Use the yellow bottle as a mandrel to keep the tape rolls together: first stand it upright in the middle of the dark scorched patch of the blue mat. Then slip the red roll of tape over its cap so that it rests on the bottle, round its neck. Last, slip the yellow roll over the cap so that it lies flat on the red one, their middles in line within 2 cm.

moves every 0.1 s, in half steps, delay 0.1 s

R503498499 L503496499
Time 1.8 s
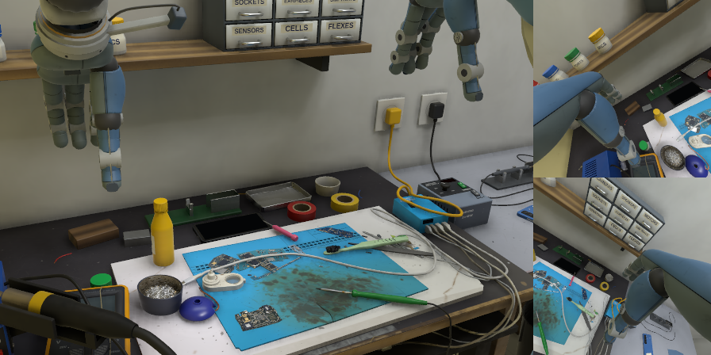C524 R571561485500600500458500591154t526483696i537667699m507668700r478668694e666418440 L435588452500600500542500409154t526517696i537333698m507332700r478331694e476437357

hold
Li501500500m501500500r500517502
Li503500500m502500500r500566490
Li504500500m503500500r502592454
R505496498 Lm503500500r504574417
Lr504532430
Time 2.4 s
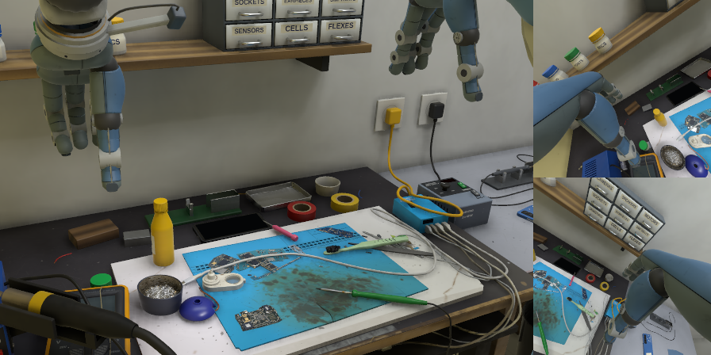C524 R571561485500600500458500591154t526483696i537667699m507668700r478668694e666418440 L435588452500600500542500409154t526517696i541333699m510332700r479420661e476437357

hold
R503498499 Lr500500491
Lt500499500i501502501m500501500
L504498500t500491502i500513501m500509500r500500499
L508500501t500485502i500515501m500512500
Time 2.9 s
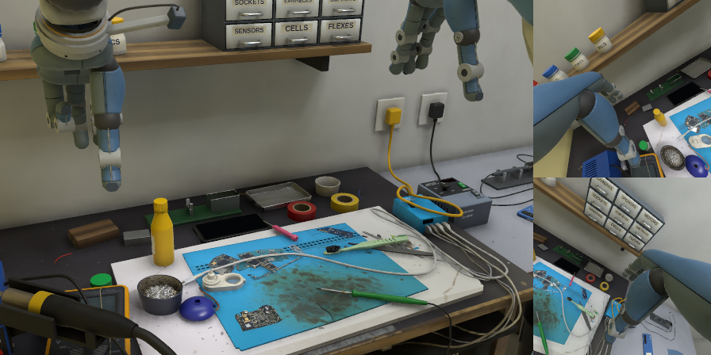C524 R571561485500600500458500591154t526483696i537667699m507668700r478668694e666418440 L435588452500600500542500409154t526517696i542335699m511333700r482436607e476437357

L511502504t500487501i500511499m500512500
L517506506i500510499m500512500
L520510510i500512500m500512500
L523516513i500513500m500512500
L526520516t500496498i500513500m500512500
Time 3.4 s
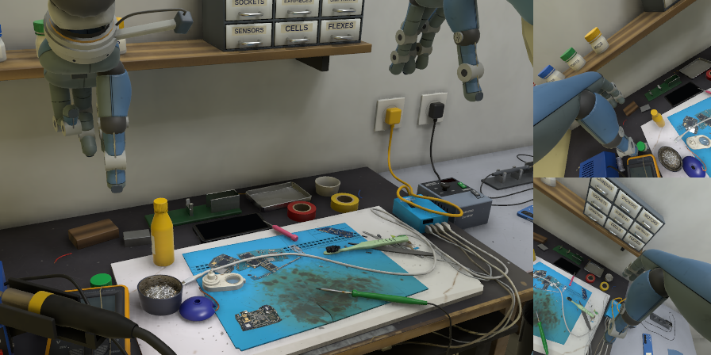C524 R571561485500600500458500591154t526483696i537667699m507668700r478668694e666418440 L437590453500600500542500409118t527501699i541359699m511355699r482436607e477437360

L529524519t500489500i500513500m500512500
L534526523t500488500i500513500m500512500
L538530525t500488500i500512500m500512500
L541532528t500489500i500512500m500512500
L543534527t500489500i500509500m500512500
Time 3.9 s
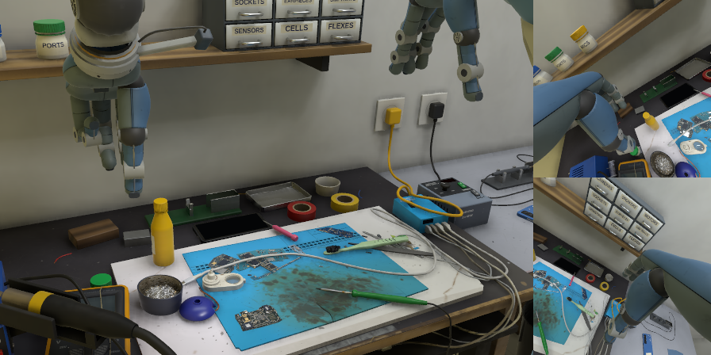C524 R571561485500600500458500591154t526483696i537667699m507668700r478668694e666418440 L443596458500600500542500409083t527486698i541380699m511375700r482436607e480440368

L541532528t500489500i500504500m500511500
L538530525t500489500i500502500m500505500
L533526521t500489500m500503500
L530522517t500489500
L526518516t500495499i500504500m500504499r500500498
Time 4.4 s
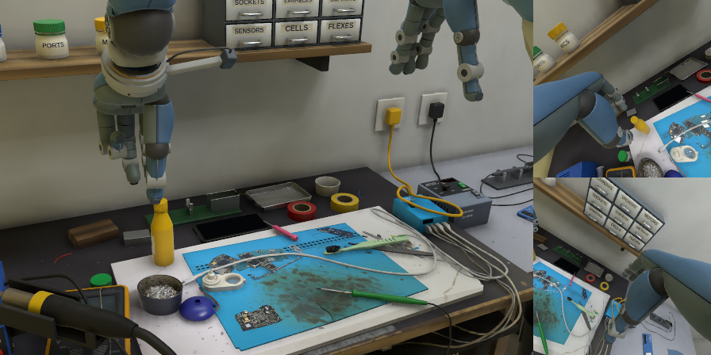C524 R571561485500600500458500591154t526483696i537667699m507668700r478668694e666418440 L451604464500600499542499409056t527469698i541387699m511387700r482436607e485444379

L522514515t500498500i501500500m501500500r500500499
L518512509t500496500i500501500m500502500
L513508505t500489498i500504499m500504499r500499496
L509502503t500499500i500501500m499500500r500500501
Li500498501m500497501
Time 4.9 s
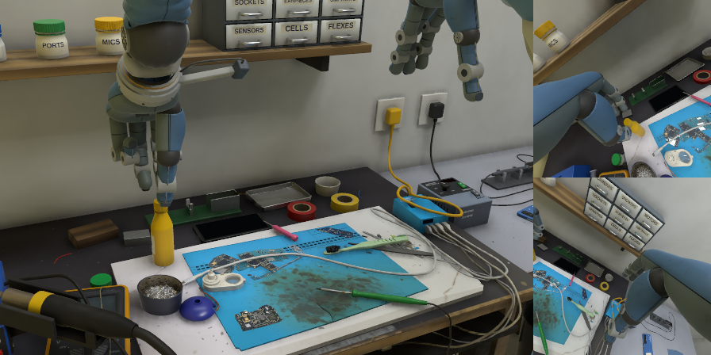C524 R571561485500600500458500591154t526483696i537667699m507668700r478668694e666418440 L454608467500600500542500409041t527458697i542391699m511391699r482435604e487446384

Li500496501
Li500498500
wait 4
L505492498
hold
hold
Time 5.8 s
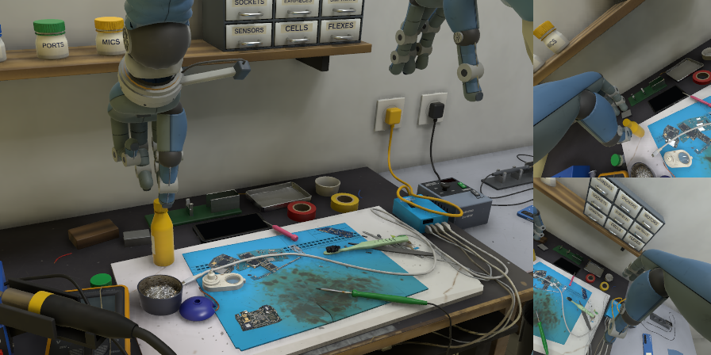C524 R571561485500600500458500591154t526483696i537667699m507668700r478668694e666418440 L455608467500600500542500409050t527463698i542387700m511387700r482436607e487447385

hold
hold
hold
Ri501500500m501500500r500490501
Ri503500500m502500500r500449496
Ri504500500m503500500r502405458
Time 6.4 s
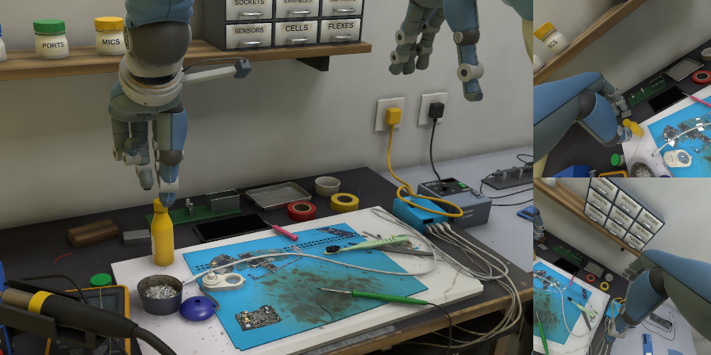C524 R571561485500600500458500591154t526483696i538667699m508668700r478660695e666418440 L455607467500600500542500409050t527463698i542387700m511387700r482436607e488446385

Rm503500500r503418426
Rr503460425
Rr502493458
Rr501500487
Rr500500496
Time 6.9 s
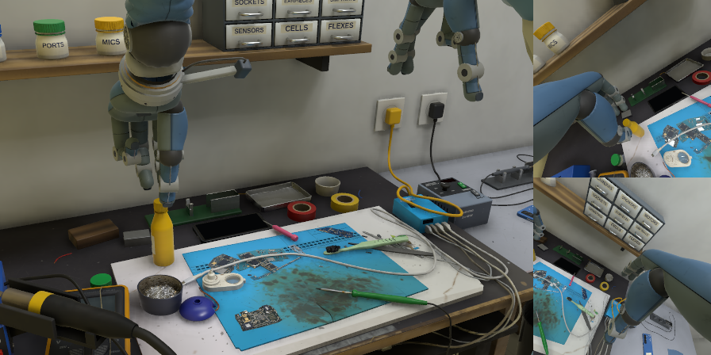C524 R571561485500600500458500591154t526482696i541667699m511668700r482565609e666418440 L455607467500600500542500409050t527463698i542387700m511387700r482436607e488446385

R501502498t500507502i500489501m500493500 L503500499
R496512500t500512502i500484501m500488500 L500510500
R486530503500494500500i501487500m500488500 L500526500
R474550507502486501500t500512500i501489500m500488500 L500544500
R464566510502476501500t500510499i500488500m500488500 L503560499t500495500i500505500m500506500
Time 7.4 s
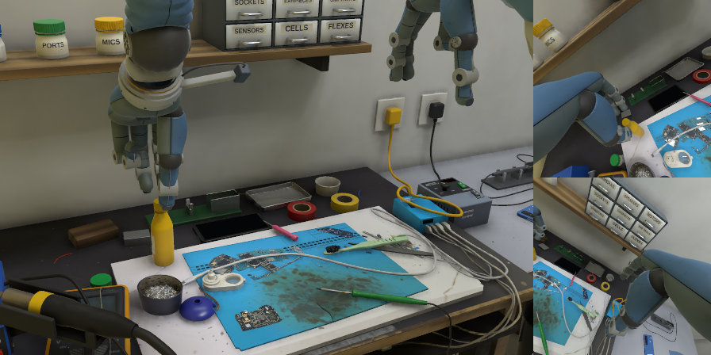C524 R569564486500600500457500590132t527494698i542650700m511655700r481565607e664419441 L455610467500600500542500409050t527463698i542387700m511387700r482436607e487448385

R457576512504466501500t500510499i500488500m500488500 L503568499
R455580511504458501500t500511500i500488500m500488500 L503566499501500503500t500495500i500505500m500506499
R455582511504452501500t500513500i500488500m500488500e480586584 L504554500t500496500i500505500m500506499
R455582511504452501500t500512500i500488500m500488500e485592586 L505538498i500505500m500505500
R455582513504452501500t500511500i500495500m500488500 L505524498t499497500i500505500m500504500
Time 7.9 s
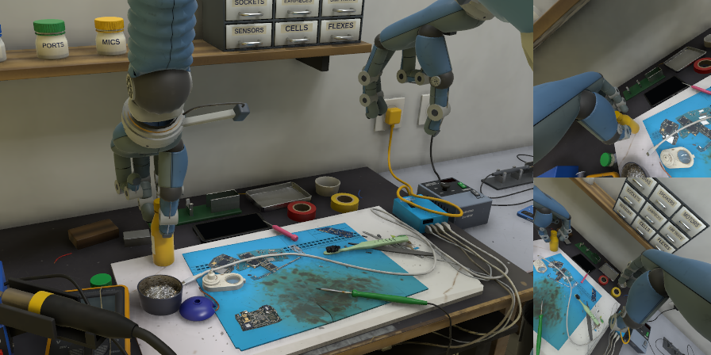C524 R560582489502600501433500574092t527514698i542629700m511635700r481565606e657431453 L454624467500600500542500409035t527456698i542395700m511396699r482436607e485458392

R455582513505454504500t500510500i500495500m500490500 L503516499t499496500i500505500m500504500
R453582512505454504500t500508500m500495500 L503508499t500501500i500505500m500499500
R453584512505452504500t500503500m500497500 Lt500498500i500501500m500501500
R452582514505452504500t500502500 Lt501493498i499501499m500502499r500499497
R454582515503452503500i500498500m500498500r500500499 L503492497t501488497i499503498m500505498r500500495
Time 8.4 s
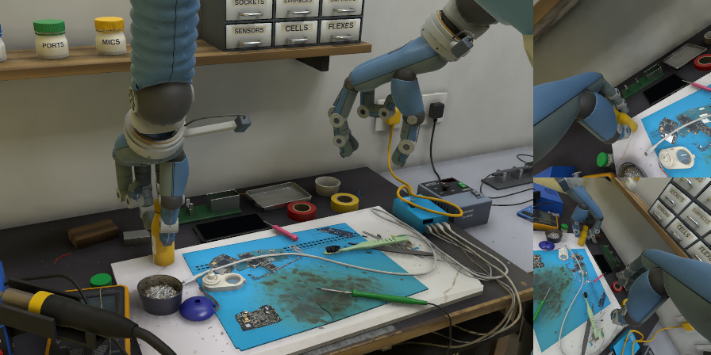C524 R549600492501600504411499546071t527526698i542623700m511623700r481565606e651449467 L455627467499600500542500409031t526456698i542399700m511398700r482436607e484462393

R453580519503454503500i500499500m501500500r501500500 L503480499r500500495
R453578523505454504500 L503460499t501492499r500500495
R451574529505454504500m500501500r500500501 L502440501r500500495
R450570537505454504500 L503430499t501492498i500505499r500499495
R448564547505454504500 L503438499t501490497r500499496
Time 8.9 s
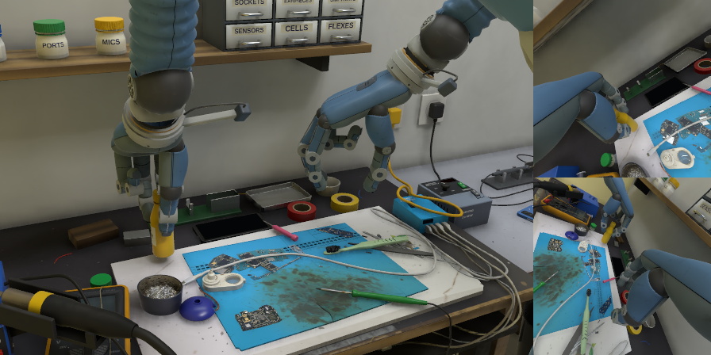C524 R538618496500600505401499512070t527527698i542622700m511623700r482565607e642467473 L454621467499600500542501409029t527454698i542399699m511399699r482435598e485458392

R448558555505454504500e438612507 L503454499i499505499m500505498r500499496
R447552563505458504500 Lr500499496
R449548569505466504500
R454546568505478504500 Lr500498498
R464540561505490504500
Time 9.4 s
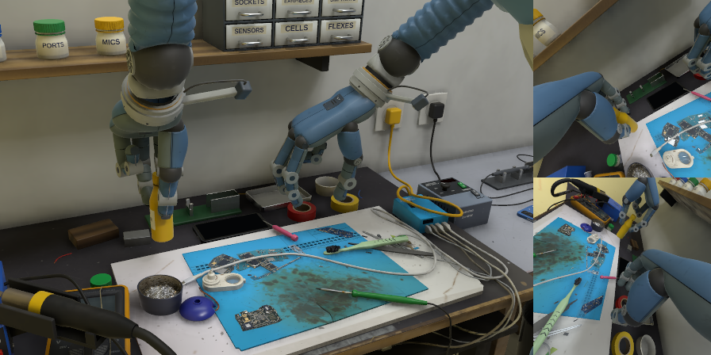C524 R526631509498600506402499480070t527527698i542622700m511623700r482565607e628488474 L454615467499600500542500409029t527453697i542399699m511399699r482433592e487451388

R476530549 Lr499498498
R486518533t500501500
R494508517
hold
hold
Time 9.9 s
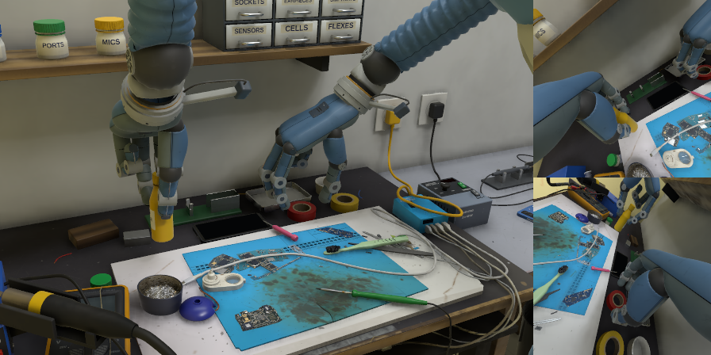C524 R521637518497600506403498477069t527527698i542622700m511623700r482565607e623504473 L455615467499600500542500409029t527453697i542399699m511399699r481431590e487451388

hold
R503502499502500501500 L515496495
R504512500502500501500 L528494489
R504520500 L551494478
R505522498502500501500t500504500i500496500m500496500 L568494472
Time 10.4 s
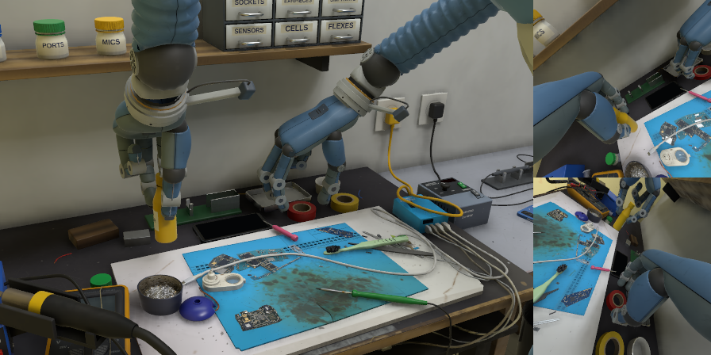C524 R521638518496600508403498477069t527527698i542622700m511623700r482565607e623505473 L457615466500600500542500409029t527453697i542399699m511399699r481431590e488451389

R503516499t500505500i500495500m500495500 L594496460
R503510497i500495500m500495500 L611498454
R503508499502500501500t500504500i500495500m500495500 L623498450
R503504497i500495500m500495500 L628498447
R503502499t499504500i500495500m500495500 L629498445497502497500
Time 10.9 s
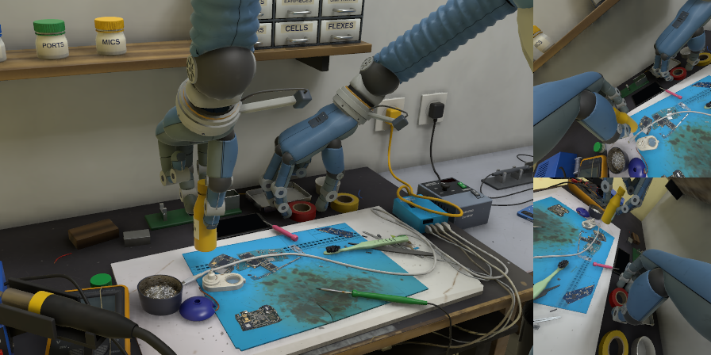C524 R521642518496600508403498477056t527533698i542614700m511616700r482565607e622509473 L477614458499600501542502409029t527453697i542399699m511399699r481431590e501445394

Rt499500500i500499500m500499500 L629498445
Rt500504499i500499499m500499499r500500498 L628500447
R503498497t501509499i500498499m500497499r500500495 L630502448
R505488498t501511498i499496499m500496498 L628510449497500497500
R506474496m500495499r500500495 L621518451
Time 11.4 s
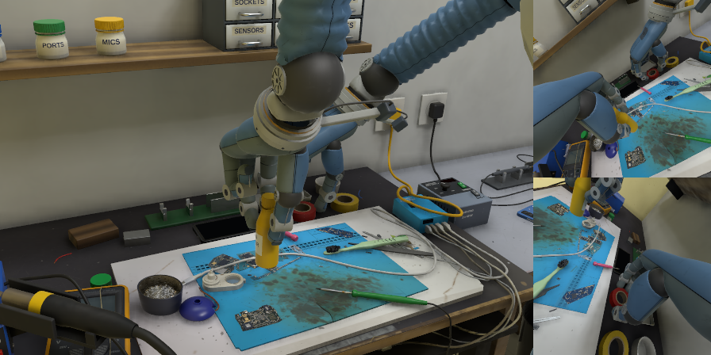C524 R521642518496600509403498477053t527534698i542613699m511614699r482565603e622509473 L504614446499600501542502409029t527453697i542399699m511399699r481431590e519441400

R507456494t501510499i499495500m500494499r500500495 L601534458
R505442493r500501495 L578544469
R503444492r500501496 L546548481
R502454494i500495499r500501496 L522540491
R504472495t501510498r500501496 L508530496
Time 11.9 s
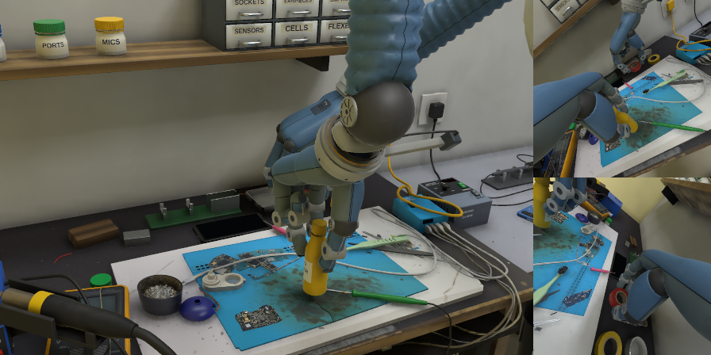C524 R521634517496599509403498477053t527534698i541612700m511614700r482566596e624501473 L522622439499600501542501409029t527453697i542399699m511399699r481431590e534448409

Rr500501496 L503520499t500493499i499504499m500504499
L503510499t500498500i500501500m500501500
R503496499r500502498 L503504499t500501500i500499500m500499500
L503500499t500502500i500498500m500498500
Lt500503500i500497500m500497500
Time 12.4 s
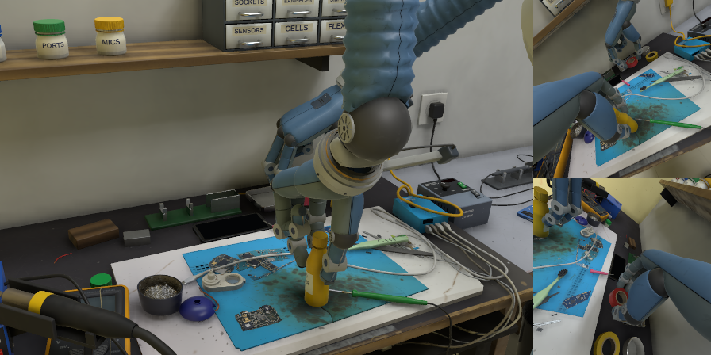C524 R522632517496600509403498477053t527534698i542612700m511614700r482568591e624498473 L522626439500600500542500409031t527455698i542398700m511398699r481431590e532453412

Lt500504500i500496500m500496500
Lt500507500i500491500m500491500r500503507
Lt500505500r501505510
Lm500495500r501504511
R503496497 L501494498t500502500i500497500m500497500r500501509
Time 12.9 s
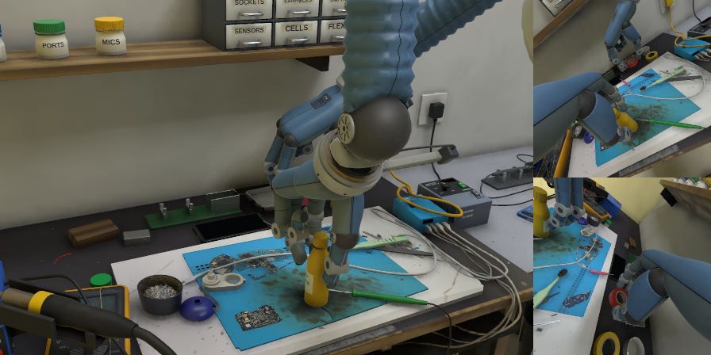C524 R522632517496600509403498477053t527534698i542612700m511614700r482569590e624498473 L522627439500600500542500409048t526462698i542388700m511388699r481435598e532453412

R502490488 L501486498t500504500i500496500m500496500
R503484475 L501474498i500497500r500499504
R503474458 L503454497
R503466439 L501436496r500500501
R505458419 L493418495
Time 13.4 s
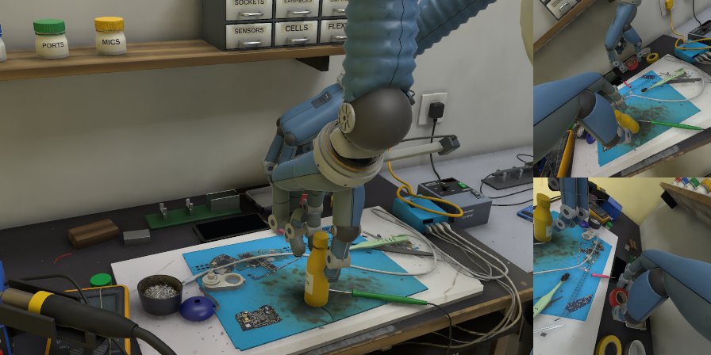C524 R521629513496600509403498477053t527534698i542612700m511614700r482569590e625495473 L522622439500600500542500409056t526466698i542384700m511384700r482435606e532450410

R504448403 L482408491
R504442391e501424479 L462410482
R502440386 L439418473
R502440384 L416438462
R501442383 L399456456
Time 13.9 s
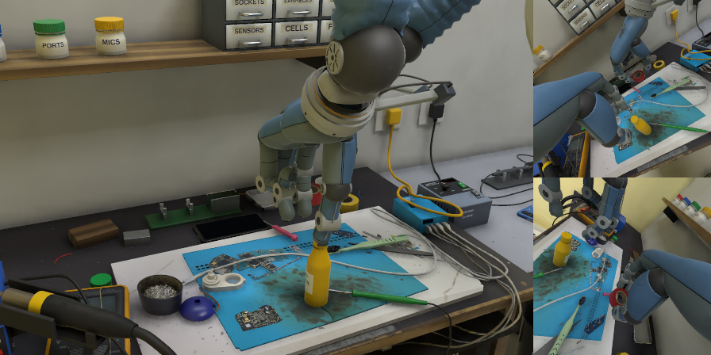C524 R522618492495599510403498477053t527534698i542612700m511614700r482569590e628477470 L515604436500600500542500409056t526466698i542384700m511384700r481435606e531432395

R502442384 L390472451
R502442384 L388478450
R504448380 L390480451
R505456378 L398480454
R505472376 L411484459
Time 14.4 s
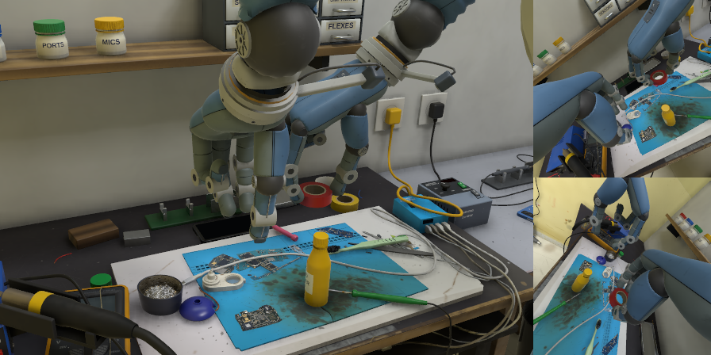C524 R522607467495599510403498477053t527534698i542612700m511614700r482569590e630462465 L491599426501600500541500409056t526466698i542384700m511384700r481435606e507426377

R504486380 L425486466
R503498393 L445488475
R504502410 L461490484
R505504436 L480494490
R505502453
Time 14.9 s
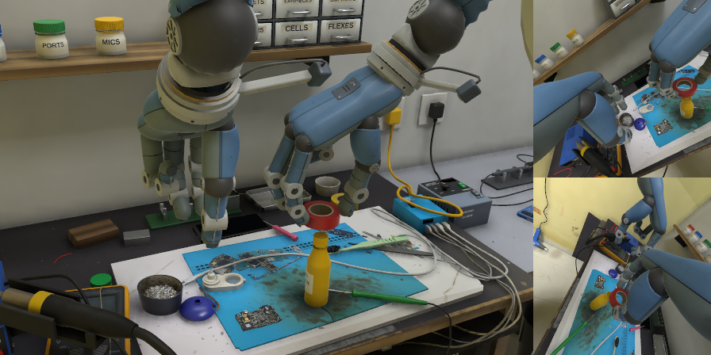C524 R522605443496599510403498477053t527534698i542612700m511614700r482569590e627456460 L477597420501600500542500409056t526466698i542384700m511384700r481435606e494425363

R503500474
hold
hold
hold
hold
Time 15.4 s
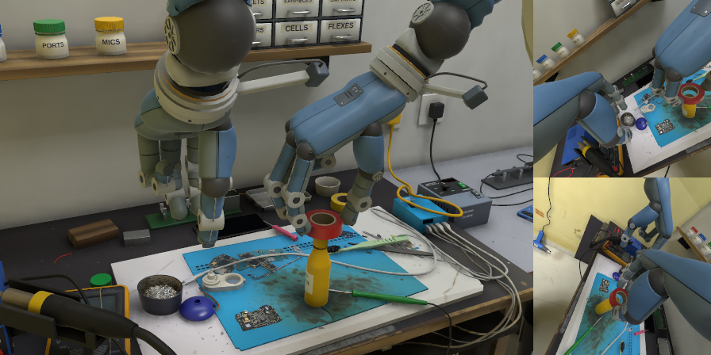C524 R523605439496600509403498477053t527534698i542612700m511614700r482569590e626457459 L476597420500600500542500409056t526466698i542384700m511384700r481435606e494425363

hold
hold
R504494500
R505494498
hold
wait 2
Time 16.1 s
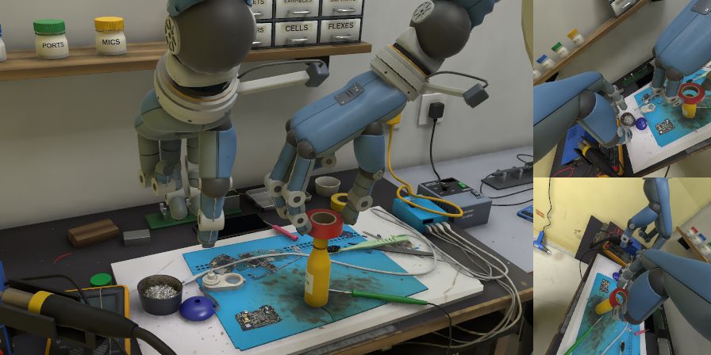C524 R523605439496600509403498477053t527534698i542612700m511614700r482569590e626456459 L476597420500600500542500409056t526466698i542384700m511384700r481435606e494425364

R500504500
R498514499
R498526499
R500536500e490548522 L503496499
R503544499
R504548500
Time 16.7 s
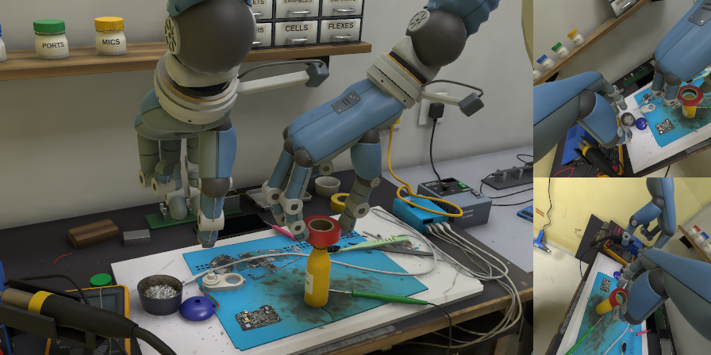C524 R522609439496600509403499477053t527534698i542612700m511614700r482569590e625460460 L476597420500600500542500409056t526466698i542384700m511384700r481435606e494425364

R503542499
R503534499
R503522497
R503516497t502508499i499496499m500496499
R503508499t501503500i500499500m500499500
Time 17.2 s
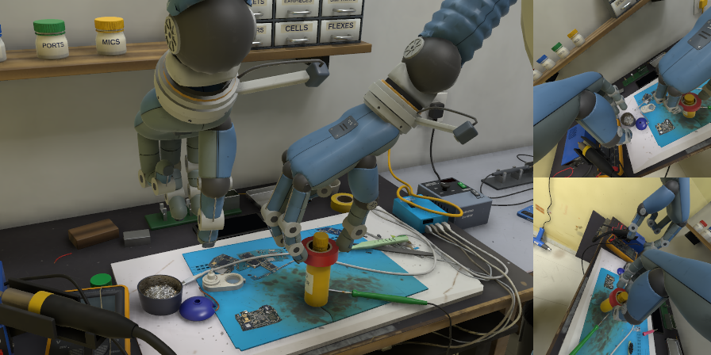C524 R522618439496600509403498477053t527534698i542612700m511614700r482569590e624470465 L476597420500600500542500409056t526466698i542384700m511384700r481435606e494425363

Rt500499500i500501500m500501500
R504502500t499498500i500502500m500502500
Rt499497500i500504500m500504500
Rt500496500i500504500m500504500
Rt500494500i500508500m500506500r500497507
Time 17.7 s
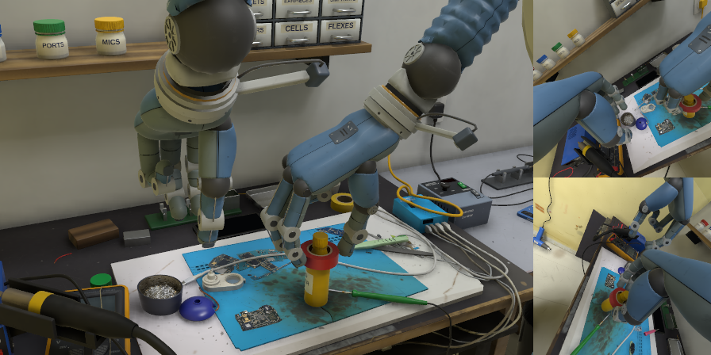C524 R522620439496600509403498477058t527532698i542614700m511616700r482569590e624471466 L476597419500600500542500409056t526466698i542384700m511384700r481435606e494425364

Rt500497500r500498508
Rr500499509
R503494499r500499508
R503486499r500498507
R503472499
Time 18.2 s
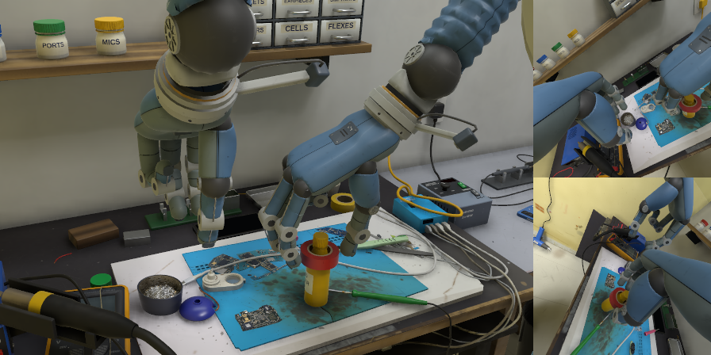C524 R522620439496600509403498477069t527527698i542622700m511622700r482566602e624471466 L476597419500600500542500409056t526466698i542384700m511384700r481435606e494425363

R504452501
R504436506r500500501
R509428522
R514434543
R522448572
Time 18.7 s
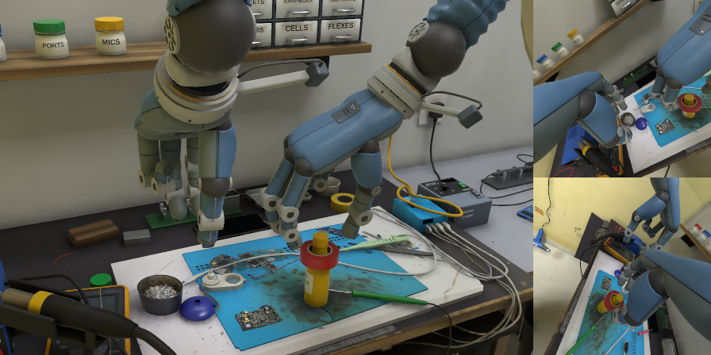C524 R522610440496600509403498477069t527527698i542622700m511622700r482565606e626462463 L476597419500600500542500409056t526466698i542384700m511384700r481435606e494425363

R529466596
R534484615
R536496622
R538510623
R541522620
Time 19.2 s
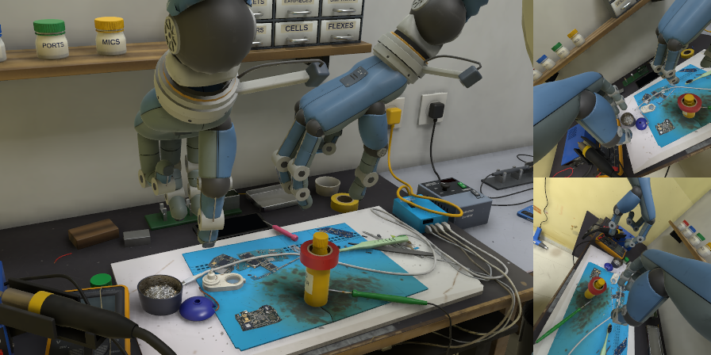C524 R528604460496600508403498476069t527527698i542622700m511622700r482565606e634457464 L476597420500600500542500409056t526466698i542384700m511384700r481435606e494425364

R541534615
R542544611e517556536
R543550610
R543552608
R543554608
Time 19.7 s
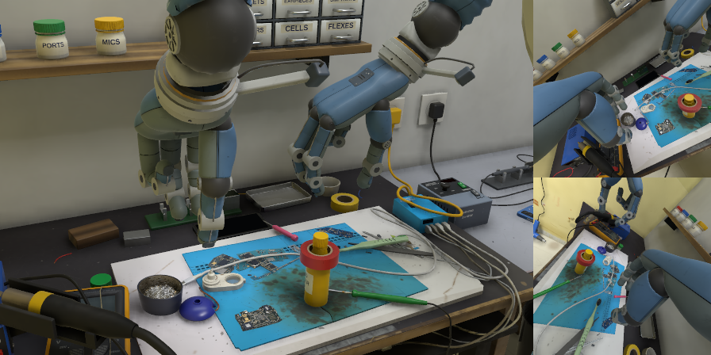C524 R535611485496600508403498476069t527527698i542622700m511622700r482565606e641466472 L476597420500600500542500409056t526466698i542384700m511384700r481435606e494425363

R543554608
R543556608502502501500
R541554607
R538556606
R531554601e492590516
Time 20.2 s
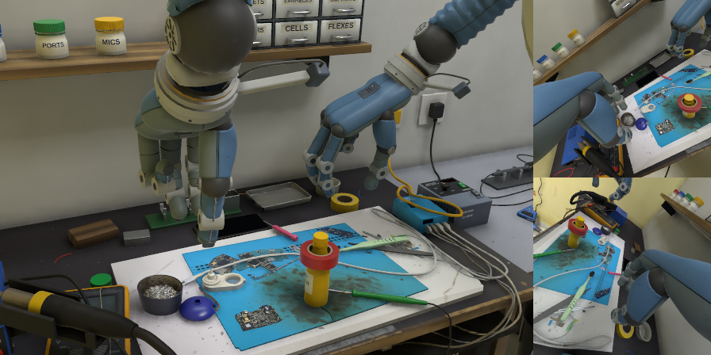C524 R544624509496600507403498476069t527527698i542622700m511622700r482565606e645481480 L477597420500600500542500409056t526466698i542384700m511384700r481435606e494425363

R517550587e476586506
R503542572e466582500
R492532550e467572496
R490520533
R494510517
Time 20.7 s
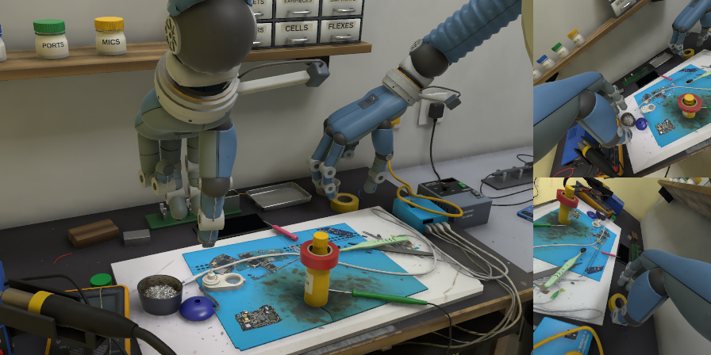C524 R547635527496600507403498476069t527527698i542622700m511622700r482565606e642497482 L476597420500600500542500409056t526466698i542384700m511384700r481435606e494425363

hold
hold
hold
hold
hold
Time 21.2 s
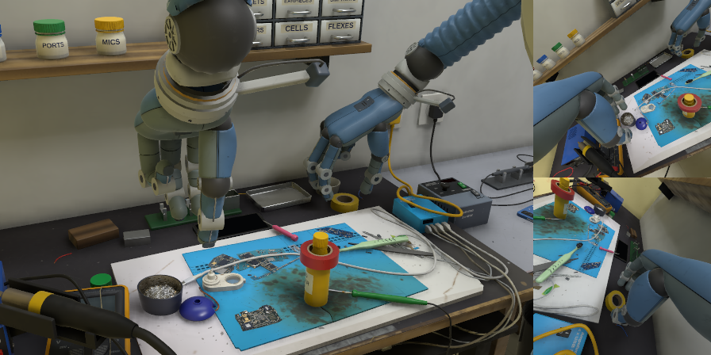C524 R546636530496600508403498477069t527527698i542622700m511622700r482565606e641500482 L477597419500600500542500409056t526466698i542384700m511384700r481435606e494425363

R503506499
R502514501
R502524501
R502526501500502500500t500504500i500495500m500495500
R502520501t500505500
